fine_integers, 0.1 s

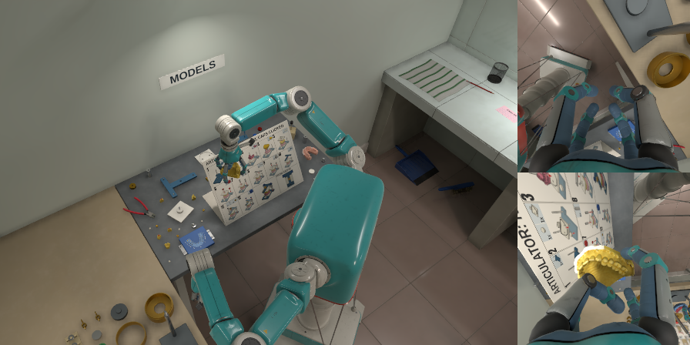R 441 -37 281, -2 0 -100, -10 100 0, 20, tips 0 22 83, 40 0 124, 0 56 123, -41 0 125. L 330 392 163, -1 0 -100, 42 91 0, 26, tips 0 20 123, 20 0 123, 0 -20 123, -20 0 123. Base. Camera -39 863 1474, 24 -60 -77, -92 -40 2
44063,-3667,28115,1553,-31191,-14,2015,0,2246,8264,3987,0,12444,0,5601,12316,-4052,0,12460,32979,39220,16318,-6711,-30614,-8,2634,0,2003,12298,1975,0,12286,0,-1971,12286,-1980,0,12284,0,0,0

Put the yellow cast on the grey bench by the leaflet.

43928,-3537,27835,1826,-31239,-17,2058,0,2237,8270,2838,0,12238,0,5635,12313,-2885,0,12300,32958,39214,16344,-6711,-30620,-10,2660,0,1997,12320,2003,0,12297,0,-2004,12298,-2008,0,12295,-26,0,0
